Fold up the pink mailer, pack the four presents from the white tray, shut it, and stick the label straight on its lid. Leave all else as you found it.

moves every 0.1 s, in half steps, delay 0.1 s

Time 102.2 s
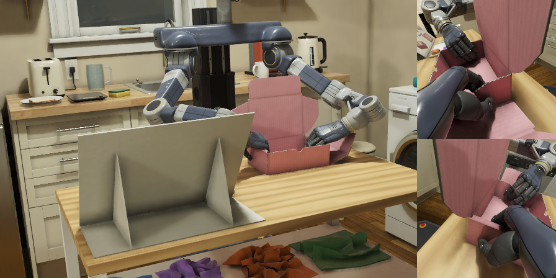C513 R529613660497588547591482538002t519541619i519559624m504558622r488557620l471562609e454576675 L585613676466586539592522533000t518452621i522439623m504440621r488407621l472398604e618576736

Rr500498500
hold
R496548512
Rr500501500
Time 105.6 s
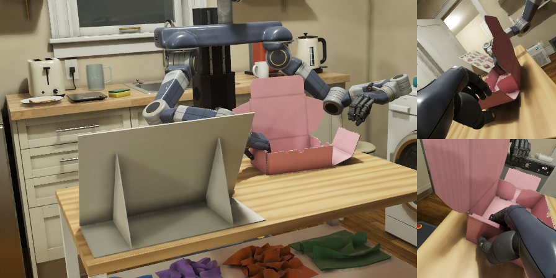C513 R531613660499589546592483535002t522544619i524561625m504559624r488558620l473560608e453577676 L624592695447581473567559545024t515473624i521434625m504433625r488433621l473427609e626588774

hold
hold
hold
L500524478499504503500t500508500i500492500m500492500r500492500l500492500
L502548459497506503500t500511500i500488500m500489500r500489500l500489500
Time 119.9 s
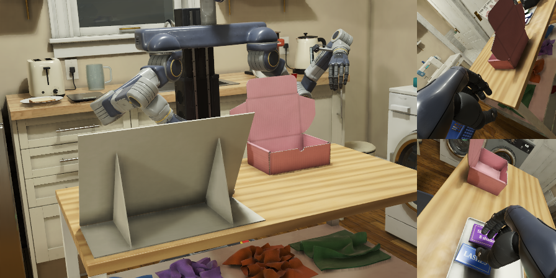C513 R474595619495598520597500525026t515526624i521567625m504567625r487568622l472570609e414565664 L616569745492597476532526591026t515473624i521432625m504433625r488433621l472430609e594585807

B508481507
hold
hold
hold
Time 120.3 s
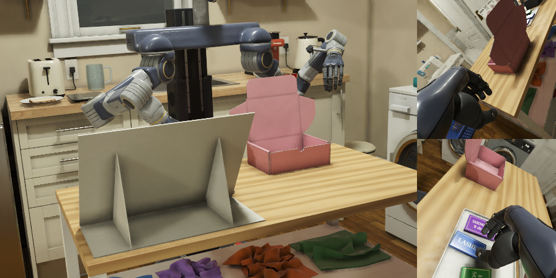C513 R472595614495598520596500526026t515526624i521567625m504567625r487568622l472570609e409565654 L611569742492597475530526592026t515473624i521432625m504433625r488433621l472430609e586585802

hold
hold
hold
hold
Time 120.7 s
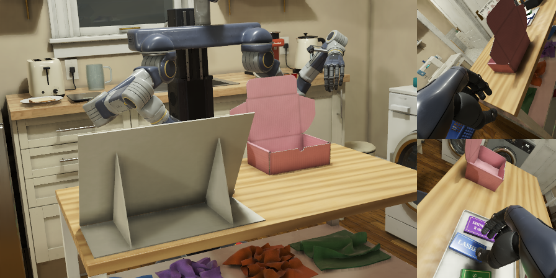C513 R472595614495598520596500526026t515526624i521567625m504567625r487568622l472570609e409565654 L612569742492597475530526592026t515473624i521432625m504433625r488433621l472430609e586585802

hold
hold
Rt499497501i501505502m500502501
Rt499486502i501517503m500511502r501491495l501495499
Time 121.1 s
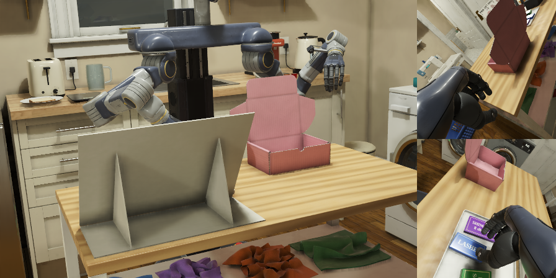C513 R472595614495598520596500526026t515526624i521568625m504567625r487568622l472570609e409565654 L612569743492597475530526592026t515473624i521432625m504433625r488433621l472430609e586585802

Rt500473501i502527501m501525502r502474476l505479490
Rt500467498i502527498m502532499r502474459l508469470
Rt501475496i502522496m502528497r502485455l506475459
Rr501497473l501491463
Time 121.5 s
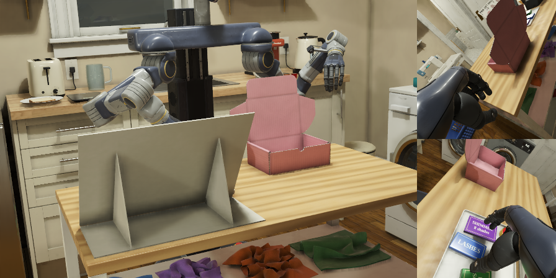C513 R472595614495598520596500526093t515493624i523600626m505600626r490539580l479538580e409565654 L612569742492597475530526592026t515473624i521432625m504433625r488433621l472430609e586585802

Rm501506499l500500481
Rt500498500r500500498l500501495
Rr500500498l500500498
Rr500500498
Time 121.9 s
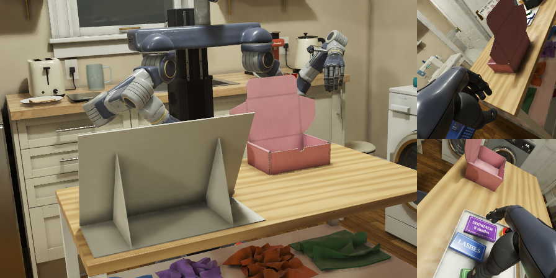C513 R472595614495598520596500526096t515488623i524606624m506606625r490540570l479538562e409565654 L612569742492597475530526592026t515473624i521432625m504433625r488433621l472430609e586585802

Rr500500498
Rr500500498l500501499
R498508501t500505501i500491501m500495500
R501538502t500512501i500484501m500488500
R503568501500502500500t500512501i500485501m500488500
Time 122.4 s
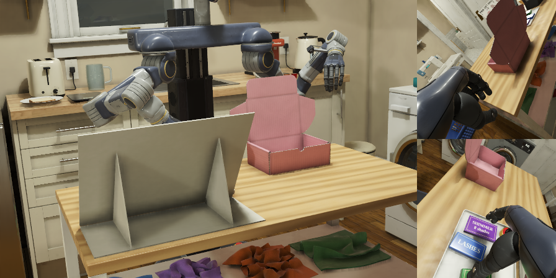C513 R472595614495598520596500526096t515489623i524604625m506605625r490540567l478539559e409565654 L612569743492597475530526592026t515473624i521432625m504433625r488433621l472430609e586585802

R503570501t500513500i500488500m500488500
R501560502t500512500i500494500m500488500e504522509
R498548501t500506500i500495500m500489500
R498536501t500506500i500496500m500495500
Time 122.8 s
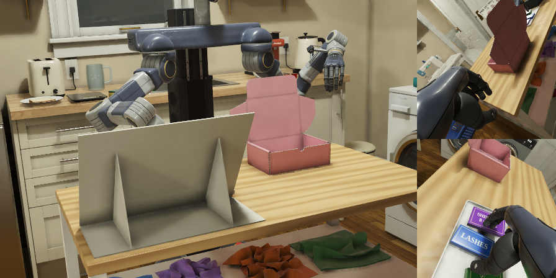C513 R473611614494598520597500526064t516507624i524585625m506587625r490540567l478539559e410572657 L612569742492597475530526592026t515473624i521432625m504433625r488433621l472430609e586585802

R499520503t500502500i500499500m499500500
Rt500514499i500493500m500496499r500501498l501500499
Rt501527496i499487499m500488498r500500497l501500497
Rt502532493i499483498m500484497r500500497
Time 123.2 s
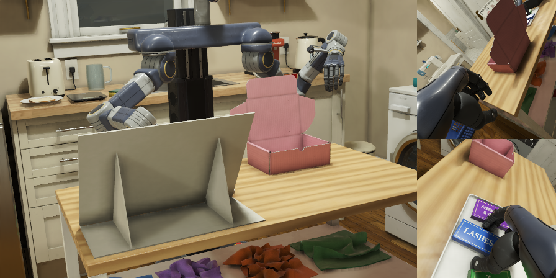C513 R472615614495598520597500526055t516512624i524582625m506583625r490540566l479539559e411573658 L612569742492597475530526592026t515473624i521432625m504433625r488433621l472430609e586585802

Rt499490501i500505500m500503501r500500501l500500501
Rt499485501i500506500m500506501
Rt499484501i500507500m500507501
R499498498t500493500i500503500m500503500l500500501
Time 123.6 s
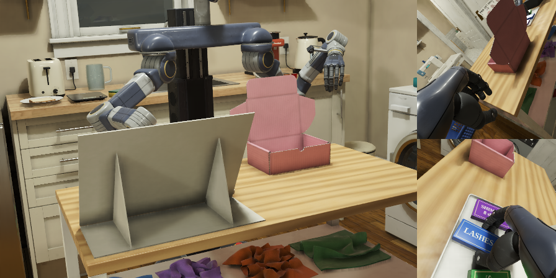C513 R472615614495598520597500526048t515517624i523580625m506579625r490540565l479539558e411574658 L612569742492597475530526592026t515473624i521432625m504433625r488433621l472430609e586585802

Rt501500500i501500500m500501500
Rt500502500i500499500m500499500
Rt500502500
Ri500499500
Rt500509500i500491500m500491500
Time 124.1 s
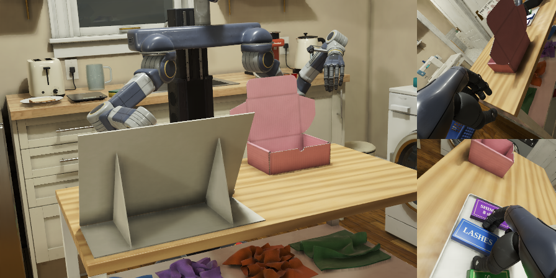C513 R472614614495598520597500526056t515511624i524582625m506582625r490540566l479539559e411573657 L612569742492597475530526592026t515473624i521432625m504433625r488433621l472430609e586585802

Rt500512500i500488500m500488500
Rt500512500i500489500m500489500
Rt500506499i500498499m500498499
Rt502523494i499491498m500492497r500500497l500500498
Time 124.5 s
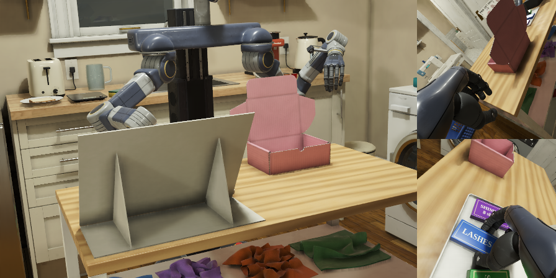C513 R473614614495598520597500526039t515519625i524572626m506572626r490540566l479539559e411573657 L612569742492597475530526592026t515473624i521432625m504433625r488433621l472430609e586585802

Rt504539486i498483495m499484493
Rt505542483i497478494m499480492r500500497l501500497
Rt505542482i497475493m499477491r500500497
Rm499477491r500500497l501501498
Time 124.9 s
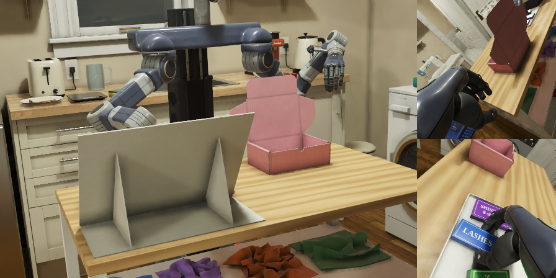C513 R472614614495598520597500526035t515523624i524573625m506573625r490540563l479539557e411573657 L612569742492597475530526592026t515473624i521432625m504433625r488433621l472430609e586585802

Rr500500497l501501498
R499478503t504539484i498478493m500480492r500500497l500500498
R501442502t503535487i498481495m500482494l500500498
R517424511t502530490i499483496m500485495r500501497l500500498e498470484
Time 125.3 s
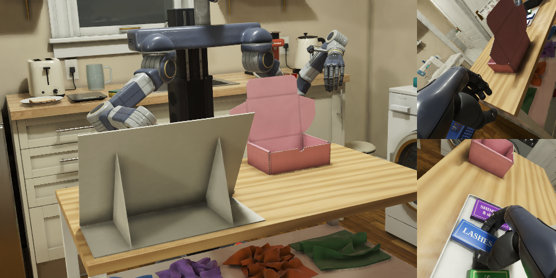C513 R472613614495598520597500526035t515522624i523572625m506572625r491540560l479540554e411573657 L612569742492597475530526592026t515473624i521432625m504433625r488433621l472430609e586585802

R541430525500496500500t502527492i499485497m500487496l500501498e504472482
R565450536500494500500t501524493i499486497e516486481
R581470544500494500500t501522494i498487497m500488497r499501499l500501499e525498482
R589480548500494500500t501521495i498488497m499489497l500501499e533502479
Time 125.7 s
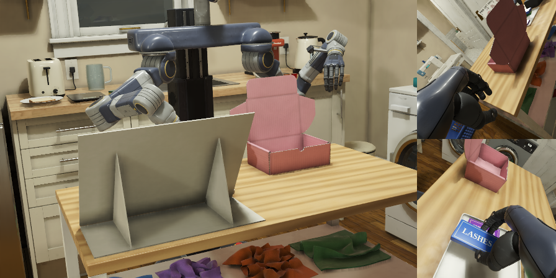C513 R481599618494598520596500528036t515522624i524572626m507572625r491541557l479541552e412568654 L612569743492597475530526592026t515473624i521432625m504433625r488433621l472430609e586585802

R589484550502494499500r499501499e538500477
R589486548502494499500t502524493i499487497m499488496r500502499e542498476
R587488549499494498500t503528492i499486497m500487496e548498475
R589488550499494498500t503531490i499485496m500486495e552496474
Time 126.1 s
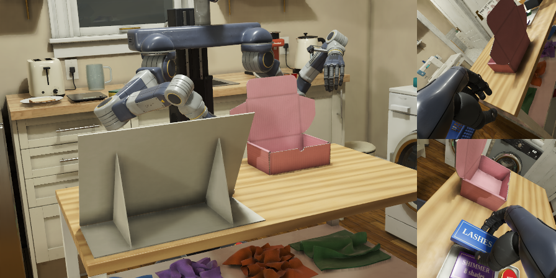C513 R500595629493598520595500532036t515521624i523572625m506572625r490542556l478542551e420567649 L612569742492597475530526592026t515473624i521432625m504433625r488433621l472430609e586585802

R589488550499496498500t503533489i498483496m499484495e557494474
R589490548500496500500e564494476
R589490548m499484494e562490479
R589492548499498498500t503532490i498484496e568490481
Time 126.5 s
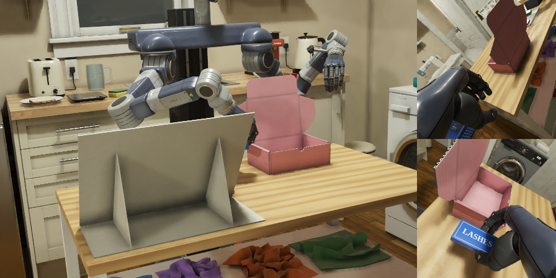C513 R520593639492598519593501536035t515521624i524572625m506572625r490543556l478542551e433566643 L612569743492597475530526592026t515473624i521432625m504433625r488433621l472430609e586585802

R588494546499498498500t503530491m500486495e571490484
R588494546501498497500t503528491i499486496m500487495e575490489
R589494548501498497500t502526493m500488496e576488493
R578506543499498498500t502525493i499487497
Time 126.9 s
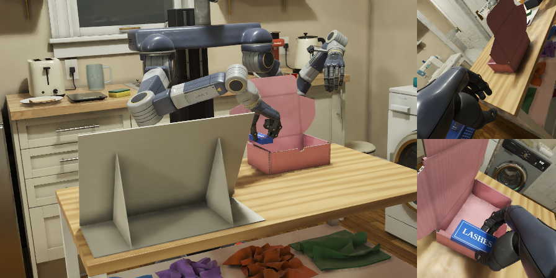C513 R540592650492598519593500538036t515521624i523572625m506572625r490543556l478542551e448564640 L612569743492597475530526592026t515473624i521432625m504433625r488433621l472430609e586585802

R562526534
R536546521i498488497
R512562508
R499568503e498530511
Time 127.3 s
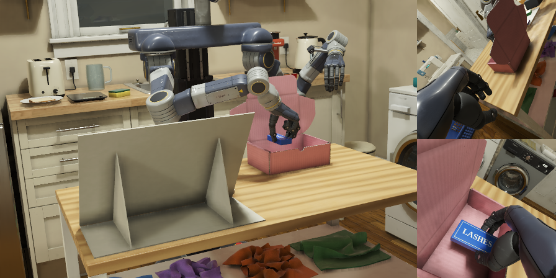C513 R554599657492598519592500539036t515521624i524572625m507572625r490543556l478542551e460567641 L612570743492597475530526592026t515473624i521432625m504433625r488433621l472430609e586585802

R496568500500500500500t503527492i499486497m499487496e495526510
R497558499
R498544501
R498524501
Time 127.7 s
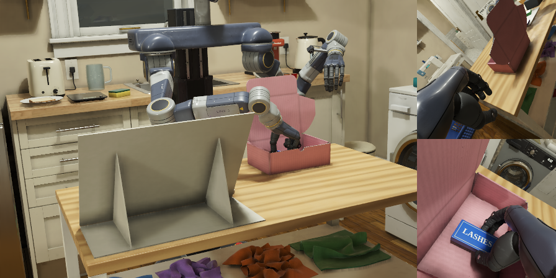C513 R554611657492598519592500539036t515521624i524572625m506572625r490543556l478542551e460571643 L612569743492597475530526592026t515473624i521432625m504433625r488433621l472430609e586585802

R498508501
hold
hold
R496494501t501519495i499490498m500491497
R496486501t500506499i500497499m500497499
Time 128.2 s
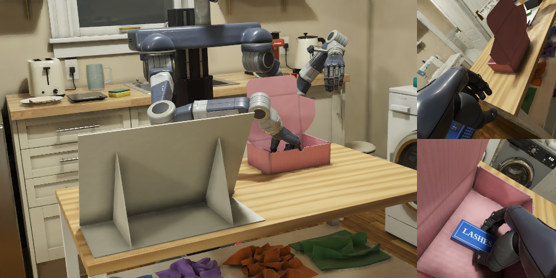C513 R554615657492598519592500539036t515521624i524572625m506572625r490543556l478542551e460573644 L612569743492597475530526592026t515473624i521432625m504433625r488433621l472430609e586585802

R498454501t500499500i500501500m500501500
R498422501t500498500i500502500m500502500
R496406500t500498500i500503500m500503500e506452481
R488412496t500496500i500504500m500504500e499452481
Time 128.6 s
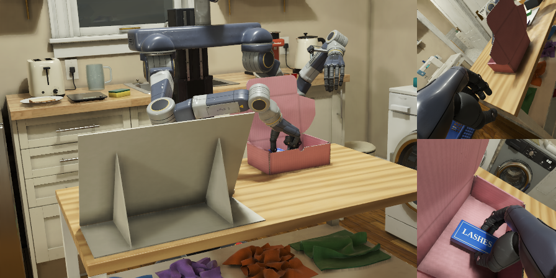C513 R554606657492598519592500539040t515519624i524574625m506574625r490543556l478542551e460569642 L612569743492597475530526592026t515473624i521432625m504433625r488433621l472430609e586585802

R460438479t500494500i500506500m500506500r500499502l500499501e474472488
R432466461t500496500i500504500m500504500r500498506l501498505e447492494
R415488451r500498504l500499504e434502499
R411500450r500499506l500499503
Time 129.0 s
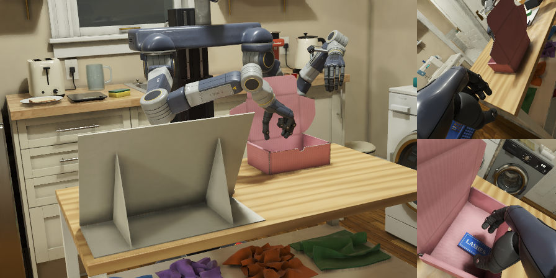C513 R544591651492598519592500539051t515513624i524580625m506580625r490541560l479540554e450563639 L612570743492596475530526592026t515473624i521432625m504433625r488433621l472430609e586586802

R411504450t500501500r500499505l501498503
R413504449
R413504449l501499502e441504514
R413504449r500500501l500500501e443498513
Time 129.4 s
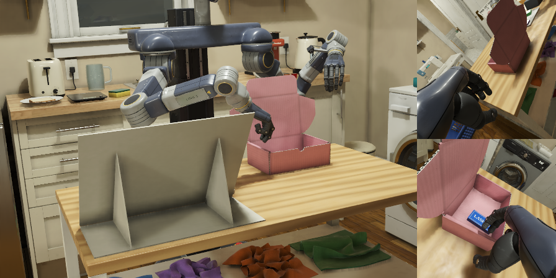C513 R528592641492598519592500539051t515514624i524580625m506580625r490540565l479538557e439566641 L612569743492597475530526592026t515473624i521432625m504433625r488433621l472430609e586585802

R411504450e447496513
R413506449l500501501
R413504449
R413504449l500501501
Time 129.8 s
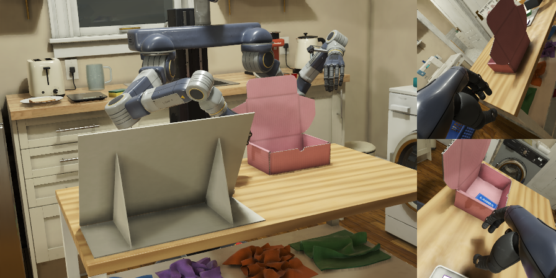C513 R509593630492598519592500539051t515514624i524580625m506580625r490540566l479538558e427566645 L612569743492597475530526592026t515473624i521432625m504433625r488433621l472430609e586585802

R413504449e466488511
R419504454
R449502472
hold
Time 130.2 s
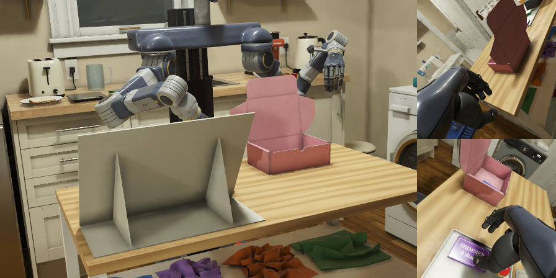C513 R490595619492598519592500539051t515514624i524580625m506580625r490540566l479539559e420564647 L612569743492597475530526592026t515473624i521432625m504433625r488433621l472430609e586585802

hold
R501498502
R500504504t500496500i500504500m500504500
R504530511t500490500i500510500m500510500
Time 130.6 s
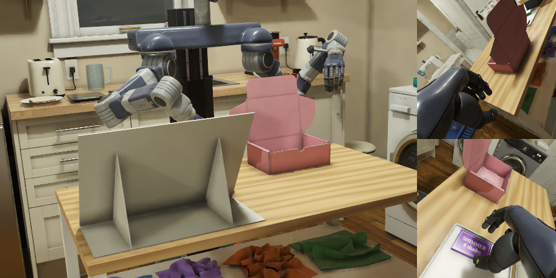C513 R488595617492598519592500539051t515514624i524580625m506580625r490540566l479539559e419564648 L612569743492597475530526592026t515473624i521432625m504433625r488433621l472430609e586585802

R509558518
R508564516
R504556509e500522511
R501544504
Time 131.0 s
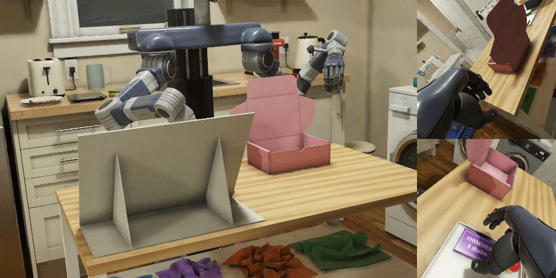C513 R490605620492598519592500539069t515505624i524589626m506589625r490540566l479539559e419570650 L612569742492597475530526592026t515473624i521432625m504433625r488433621l472430609e586585802

R498532501
R490516497
R483504496
R481502494
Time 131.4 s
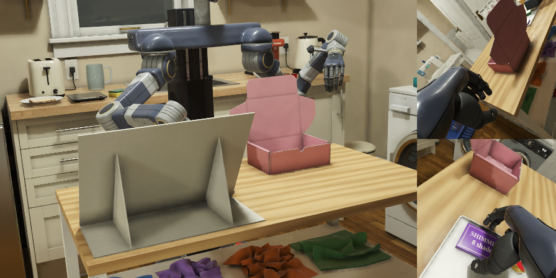C513 R489612620492598519592500539070t515504624i524589625m506589625r490540566l479539559e419573652 L612569742492597475530526592026t515473624i521432625m504433625r488433621l472430609e586585802

R481504494
R485508495
R490514497
R494512500
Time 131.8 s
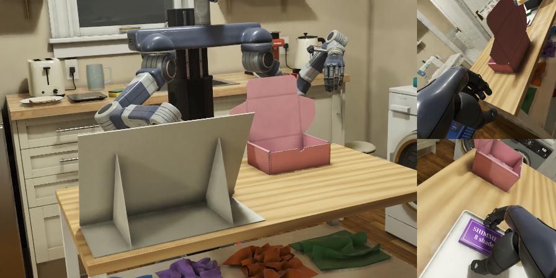C513 R486613619492598519592500539071t515504624i524589625m506591625r490540566l479539559e418573652 L612569743492597475530526592026t515473624i521432625m504433625r488433621l472430609e586585802

R498504501
hold
hold
Rt500509500i500492500m500492500
Rt500512500i500488500m500488500
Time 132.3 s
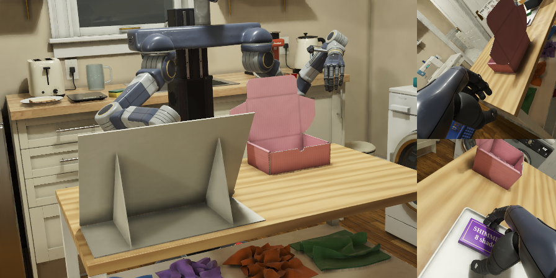C513 R486615618492598519592500539070t515504624i524590625m506590625r490540566l479539559e418573653 L612569743492597475530526592026t515473624i521432625m504433625r488433621l472430609e586585802

Rt500512500i500488500m500488500
Rt500504500i499498500m500498500
Rt502521497i499492499m500492498r500500498l500500498
Rt503539489i498483497m499483495r500500497
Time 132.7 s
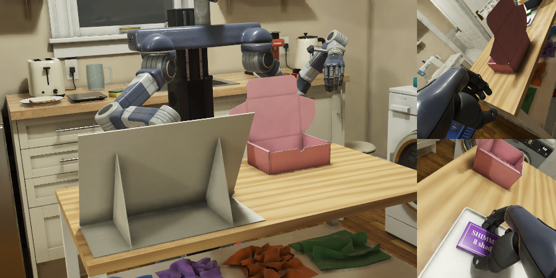C513 R486615618492598519592500539052t515513625i524580626m506580626r490540566l479539559e418573653 L612569742492597475530526592026t515473624i521432625m504433625r488433621l472430609e586585802

Rt504545484i498478495m499478492l501500497
Rt504543485m499478493r500500497
Rt504544484i498474494m500475492r500500497l501501498
Rt503540486i499477495m500477493r500500497l501501498
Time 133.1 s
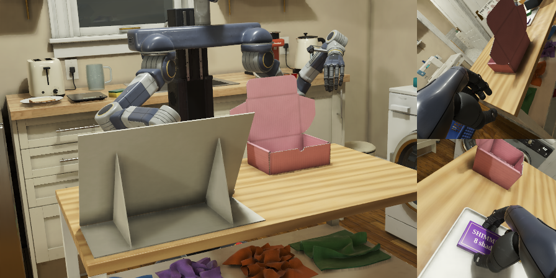C513 R486615618492598519592500539049t515517625i523580625m506580625r490540562l479539556e418573653 L612569742492597475530526592026t515473624i521432625m504433625r488433621l472430609e586585802

R499478503t502534490i499481497m500481495r500500497l500500498
R501442502t502527494i499485498m499485497l500500498e494474489
R515422511t501521496i499488499m499488498r500501497l500500498e496466484
R536424527t501517497i499490499m500490498l500501498
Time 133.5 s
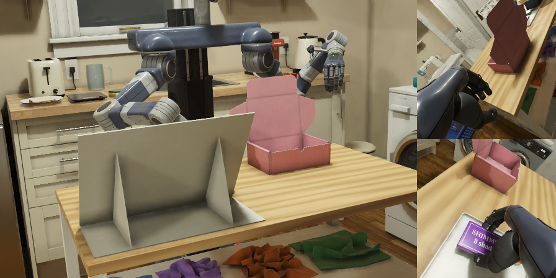C513 R486607619492598519592500539049t515516625i524580625m506580625r490540559l479540554e418571652 L612569742492597475530526592026t515473624i521432625m504433625r488433621l472430609e586585802

R559440544t501515497i499492499m500491498
R575460553t501517497i499491499r499501499l500501499
R585474556t502524495i499488498m500487497l500501499e535494480
R588482557t503535491i499482497m499482495r499502499e540496481
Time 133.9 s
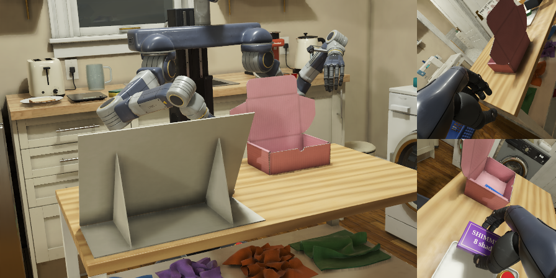C513 R500596628492598519592500539050t515515624i524579625m506580625r490541557l479541552e421568648 L612569743492597475530526592026t515473624i521432625m504433625r488433621l472430609e586585802

R588486557t504539488i498480496m499480494e546496481
R589488554t504540488m499480494e554496480
R590490552t504538489e561494479
R592494551t503536490i499482497m500482495e566496482
